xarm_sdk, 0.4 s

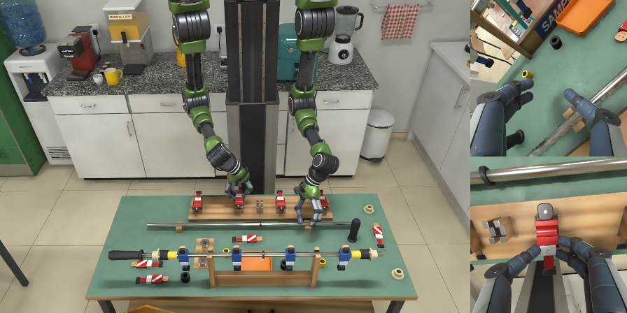R 312 -63 934, -4 -1 -100, 1 -100 1, 22, tips 0 -20 145, 12 21 146, -12 17 146. L 470 200 947, 69 -10 -72, -61 -61 -50, 47, tips 0 33 146, 12 -31 147, -12 -31 147. Base. Camera 1413 -15 2022, -78 -4 -62, -2 100 -3
right.set_servo_cartesian([311.9, -63.2, 933.6, 179.7, 2.2, 0.6])
right.set_gripper_position(151)
right.move_thumb(0.0, -20.4, 144.8)
right.move_index(11.5, 21.1, 146.4)
right.move_middle(-11.5, 17.2, 146.1)
left.set_servo_cartesian([469.6, 199.8, 947.0, -144.8, -28.8, -63.9])
left.set_gripper_position(315)
left.move_thumb(0.0, 32.6, 145.8)
left.move_index(11.5, -31.2, 146.6)
left.move_middle(-11.5, -31.3, 146.5)
base.move(0.0, 0.0, 0.0)

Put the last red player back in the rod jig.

right.set_servo_cartesian([310.9, -63.5, 916.9, 178.9, 0.7, 2.3])
right.set_gripper_position(51)
right.move_thumb(0.0, -8.9, 141.1)
right.move_index(11.5, 11.8, 144.1)
right.move_middle(-11.5, 7.5, 142.5)
left.set_servo_cartesian([469.6, 199.7, 947.0, -144.8, -28.8, -63.9])
left.set_gripper_position(317)
left.move_index(11.5, -31.3, 146.5)
left.move_middle(-11.5, -31.4, 146.5)
